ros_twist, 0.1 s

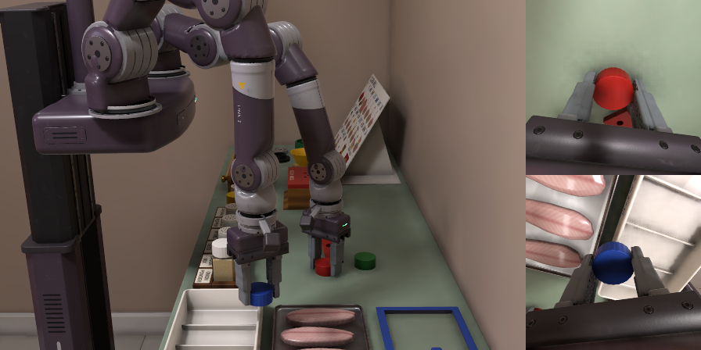R 299 -325 101, -1 0 -100, -88 -47 0, 45. L 430 -44 16, -1 1 -100, -77 64 1, 45. Base. Camera 356 -1360 649, -4 95 -31, 100 3 -3

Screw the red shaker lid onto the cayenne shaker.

right_twist: {linear: {x: -0.018, y: 0.055, z: 0.039}, angular: {x: 0.03, y: -0.01, z: 0.26}}
right_gripper: {position: 0.035}
left_twist: {linear: {x: -0.009, y: 0.009, z: 0.119}, angular: {x: -0.06, y: -0.01, z: 0.09}}
left_gripper: {position: 0.035}
cmd_vel: {linear: {x: 0.000, y: 0.000}, angular: {z: 0.00}}
